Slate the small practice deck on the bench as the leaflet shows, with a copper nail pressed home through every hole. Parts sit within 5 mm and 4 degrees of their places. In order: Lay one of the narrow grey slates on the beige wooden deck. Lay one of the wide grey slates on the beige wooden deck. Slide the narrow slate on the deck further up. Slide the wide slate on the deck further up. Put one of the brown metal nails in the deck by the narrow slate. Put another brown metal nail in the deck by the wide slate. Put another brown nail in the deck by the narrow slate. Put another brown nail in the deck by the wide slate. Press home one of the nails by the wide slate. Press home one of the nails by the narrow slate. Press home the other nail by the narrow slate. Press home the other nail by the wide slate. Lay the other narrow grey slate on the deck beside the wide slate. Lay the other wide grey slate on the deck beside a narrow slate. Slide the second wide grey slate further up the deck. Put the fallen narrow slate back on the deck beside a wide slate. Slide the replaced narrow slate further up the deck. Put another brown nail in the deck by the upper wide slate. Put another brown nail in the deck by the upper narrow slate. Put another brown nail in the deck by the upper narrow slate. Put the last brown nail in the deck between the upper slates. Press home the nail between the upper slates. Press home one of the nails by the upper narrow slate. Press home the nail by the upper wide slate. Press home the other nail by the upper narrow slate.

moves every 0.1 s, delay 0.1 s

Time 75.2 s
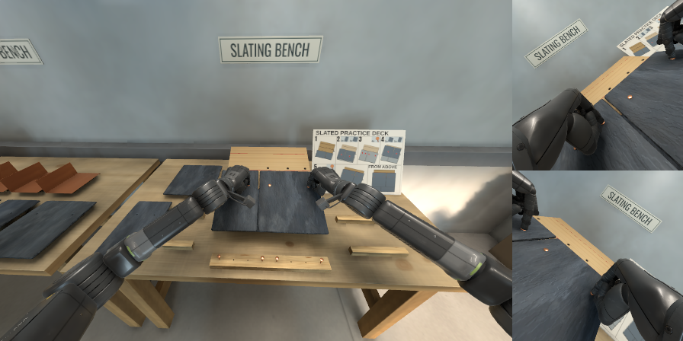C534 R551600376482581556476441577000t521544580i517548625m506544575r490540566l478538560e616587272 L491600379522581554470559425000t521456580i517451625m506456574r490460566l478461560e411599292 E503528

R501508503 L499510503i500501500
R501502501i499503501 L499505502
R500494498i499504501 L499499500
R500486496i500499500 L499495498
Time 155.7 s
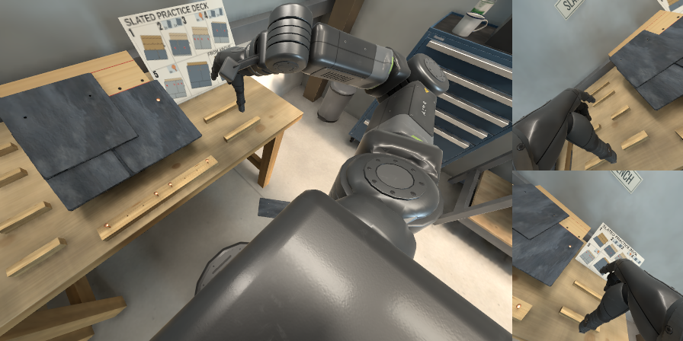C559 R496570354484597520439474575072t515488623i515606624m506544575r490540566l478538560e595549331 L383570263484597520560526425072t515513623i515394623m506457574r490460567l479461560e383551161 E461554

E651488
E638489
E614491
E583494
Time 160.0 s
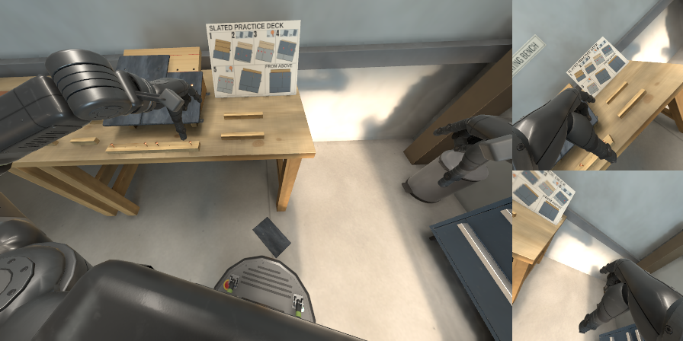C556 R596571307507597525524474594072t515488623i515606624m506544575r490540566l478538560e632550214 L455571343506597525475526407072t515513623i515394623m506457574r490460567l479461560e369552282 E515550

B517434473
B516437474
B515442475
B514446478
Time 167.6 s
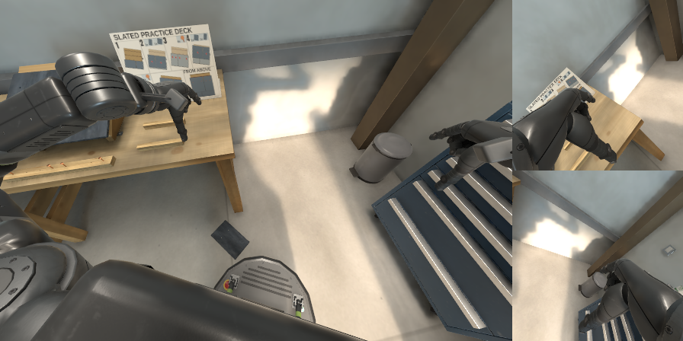C556 R596575307506598521524478595072t515488623i515606624m506544575r490540566l478538560e636551213 L454575345504598522480522404072t515513623i515394623m506457574r490460567l479461560e375553285 E515550

R500537491492499502500 L484538493490485500500
R499538488493499502500 L484542487490484500500
R498538489495498501500 L486545485491485499500
R499539490497497501500 L489547485491485499500
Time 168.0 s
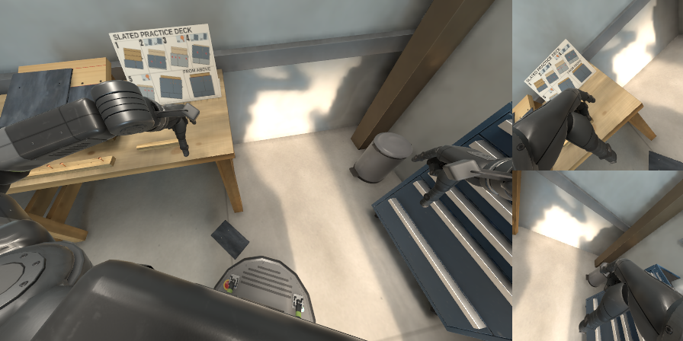C556 R596591303503600510524490597072t515488623i515606624m506544575r490540566l478538560e636552211 L447591342501600508502508400072t515513623i515394623m506457574r490460567l479461560e374556284 E515550

R498539491498497501500 L492548485492486498500
R498539491498496500500 L494548484493487498500
R497539490498496500500 L493547482493487498500
R497539488498496500500 L492547479492487498500
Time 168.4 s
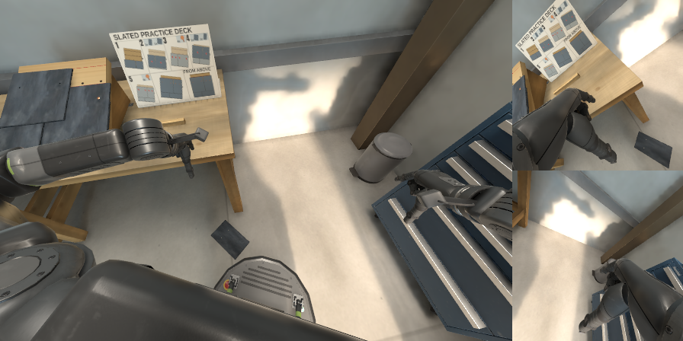C556 R595607299501600506519494598072t515488623i515606624m506544575r490540566l478538560e635554207 L444612336503600497522496403072t515513623i515394623m506457574r490460567l479461560e374559282 E515550

R496538487498496501500 L491545477493487498500
R496537485498497501500 L491544476493487498500
R496535481498497500500 L490541472493488498500
R495533479499497500500 L489538469494490498500
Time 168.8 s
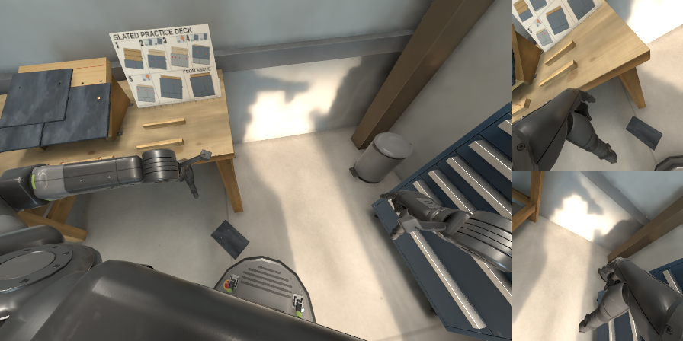C556 R593624293500600503514497599072t515488623i515606624m506544575r490540566l478538560e635556205 L440631326508599487540485410072t515513623i515394623m506457574r490460567l479461560e374564281 E515550

R494530479499497500500 L489534467495491498500e497499493
R495525481499498500500 L490529469495491499500
R497519486499498500500 L492523476496493499500
R498514491 L495517483497495499500
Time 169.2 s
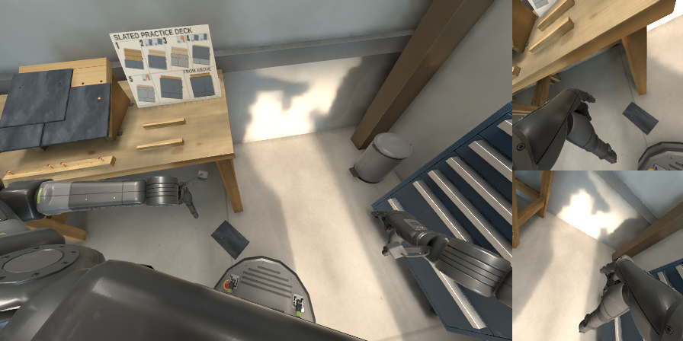C556 R591637284500600501510499600072t515488623i515606624m506544575r490540566l478538560e635557204 L436646312513597481552477418072t515513623i515394623m506457574r490460567l479461560e373565278 E515550

R499507496499499500500 L497508492
L499503498
hold
hold
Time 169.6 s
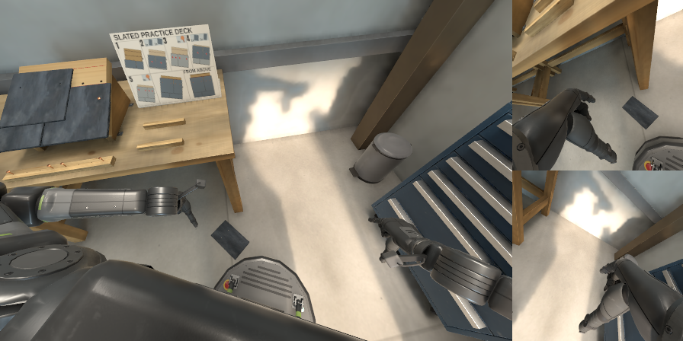C556 R591641282500600500508500600072t515488623i515606624m506544575r490540566l478538560e635557203 L434651307515597479556474421072t515513623i515394623m506457574r490460567l479461560e372565277 E515550

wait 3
R500501500 L500501500
R500506500e500505501 L500506500499500500500e500507500
R500513500e501512502 L500512500e499515500
R500518500e501518502 L500518500e499521500
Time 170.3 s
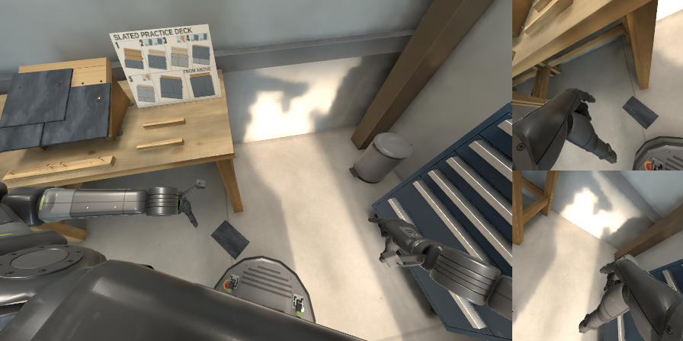C556 R591641281500600500508500600072t515488623i515606624m506544575r490540566l478538560e635557203 L434652307515597479556474421072t515513623i515394623m506457574r490460567l479461560e372566277 E515550

R500521501499500501500e501520502 L500521501e499523501
R500526500e501523504 L500525500e500525502
R500531500e502526506 L500530500499500500500e501528504
R500528500e502524506 L500528500e501526504
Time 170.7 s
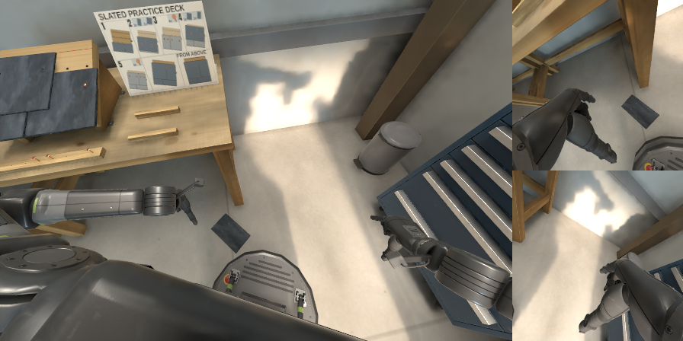C559 R589640276499600499508501600072t515488623i515606624m506544575r490540566l478538560e634555199 L433650301515596478556474421072t515513623i515394623m506457574r490460567l479461560e371565271 E515550

R500524501e502520505 L500524500e500523505
R500523500e502519506 L500523500e500521505
R500522500e502518506 L500521500e500520506
R500521500e502517506 L500521500e500519506
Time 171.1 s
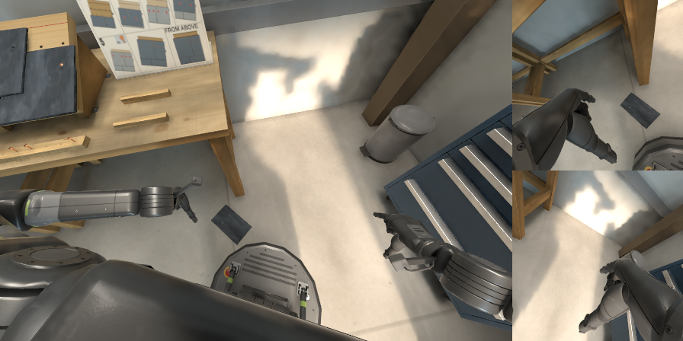C562 R587639269499600499508501600072t515488623i515606624m506544575r490540566l478538560e633552195 L431649294515596477556473422072t515513623i515394623m506457574r490460567l479461560e369562266 E515550

R501522500499500500500e502517507 L500522500e500520507
R500526500e503520509 L500526499499500501500e501523508
R500529498497500500500e503522510 L500527497497500501500e502524509
R500531497496500501500e503523511 L499529496496500501500e502524509
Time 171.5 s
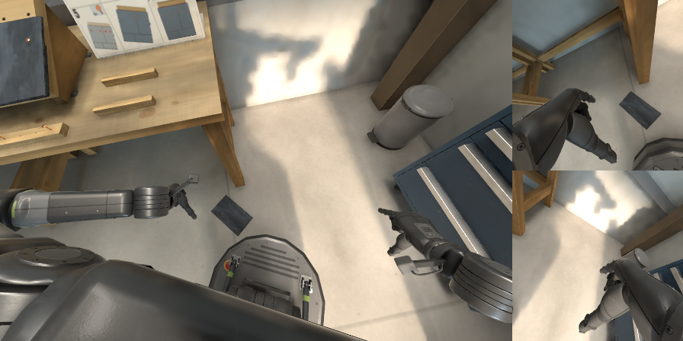C566 R585636261499600498507502600072t515488623i515606624m506544575r490540566l478538560e632546191 L428646285514596477556473422072t515513623i515394623m506457574r490460567l479461560e367558260 E515550

R499536497495500502500e503527511 L498533494495500501500e502527509
R498539495495500502500e503530512 L498536494495500501500e502529509
R499539495495500501500e503530512 L498536493495500501500e502530510
R499539494494500501500e503530513 L498536493495500502500e503531511
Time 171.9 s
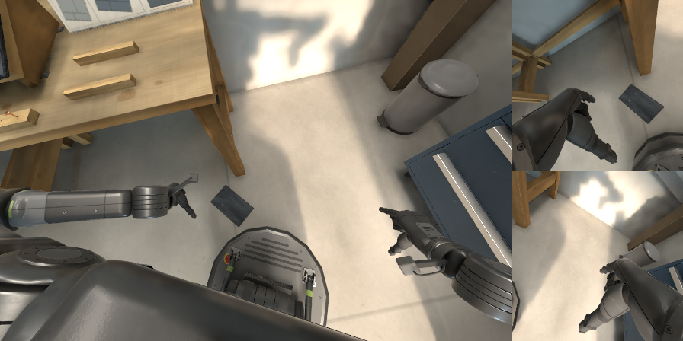C570 R582637252497600491506509599072t515488623i515606624m506544575r490540566l478538560e632543188 L426646274513595470557468424072t515513623i515394623m506457574r490460567l479461560e366555255 E515550

R498537494494500501500e503530513 L498535492494500502500e503530510
R498532494495500501500e503525511 L498529493495500501500e502525509
R499523495497500501500e503517510 L499521494496500501500e501518510
R500512498e502509507 L499511497e500510507
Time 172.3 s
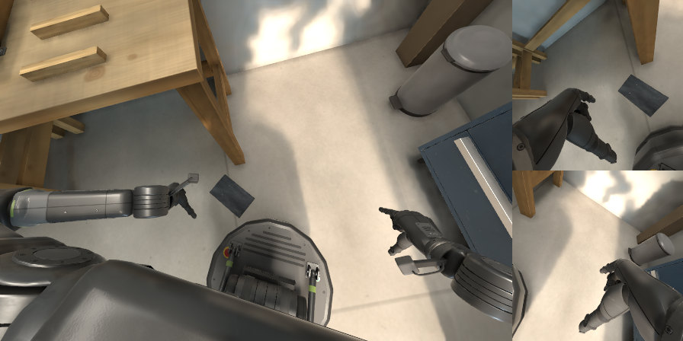C574 R580639241496598482505518598072t515488623i515606624m506544575r490540566l478538560e632541186 L423646262511592463559464428072t515513623i515394623m506457574r490460567l479461560e364553249 E515550

R500503498
hold
L500500499
hold
